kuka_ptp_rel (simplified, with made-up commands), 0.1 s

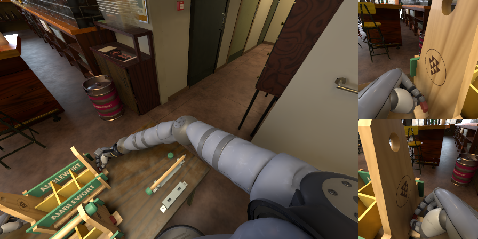R joints 71 -10 -120 47 121 -8 21, 548 231 82, -28 54 -79, 89 45 0, 3, tips 15 34 124, 16 60 125, 6 44 74, -10 40 66, -21 39 60. L joints 59 82 -117 85 62 20 71, 433 477 64, 24 -57 -79, -92 -40 0, 0, tips 7 -46 122, 18 -42 122, 6 -44 74, -10 -40 66, -21 -39 59. Torso joints 829. Base. Camera 125 -30 722, 65 -26 -72, -37 -93 0

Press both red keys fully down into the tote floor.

R: PTP_REL {A1 -0.36, A2 0.07, A3 0.50, A4 -0.30, A5 -0.11, A6 -0.24, A7 -0.53}
R: GRIP(0.0)
R: SET_thumb({thumb_x -1.0, thumb_y -11.3, thumb_z 5.9})
R: SET_index({index_x -1.9, index_y 11.1, index_z 5.8})
R: SET_middle({middle_x 0.0, middle_y 0.0, middle_z 3.0})
R: SET_ring({ring_x 1.0, ring_y 0.1, ring_z 2.3})
R: SET_little({little_x 1.0, little_y 0.0, little_z 2.1})
